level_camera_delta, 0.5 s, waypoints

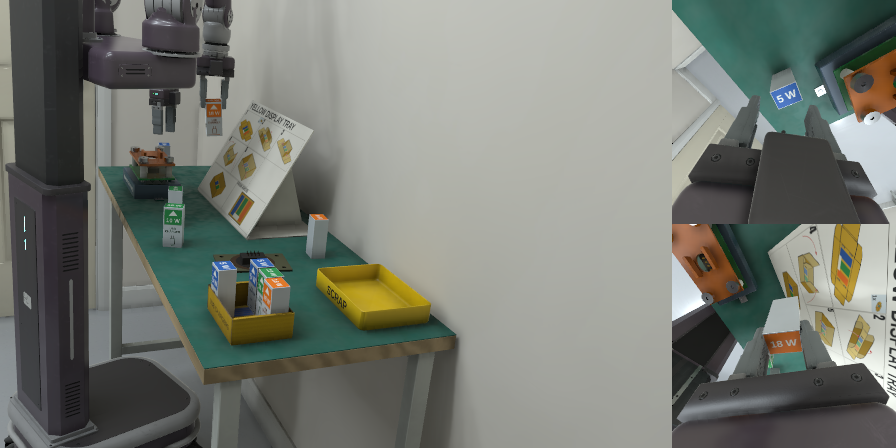R -294 297 1842, 0 100 -1, 97 0 25, 42. L -477 430 2089, 3 100 -6, -29 -4 -96, 61. Base. Camera 1367, 3 31 95, 99 -10 0

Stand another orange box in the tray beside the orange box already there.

R500500500500500500497 L504503491505435505500 B500500500
